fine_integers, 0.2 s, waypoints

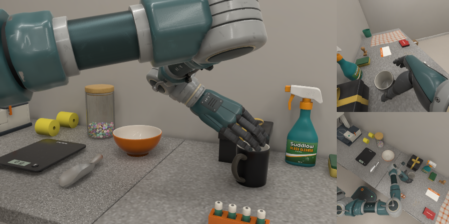R 561 -438 139, 59 -34 -73, -51 -86 -1, 96, tips 15 -12 123, 21 106 124, 4 106 125, -13 107 122, -28 104 102. Camera -181 -549 364, 90 36 -24, 37 -93 1
56133,-43750,13947,26594,-7343,10554,9600,1495,-1205,12306,2110,10566,12424,396,10634,12532,-1253,10670,12162,-2815,10437,10222

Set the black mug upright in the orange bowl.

56826,-44255,12567,26601,-7336,10551,9600,1492,-1200,12307,2113,10562,12425,393,10631,12533,-1256,10666,12164,-2816,10434,10224
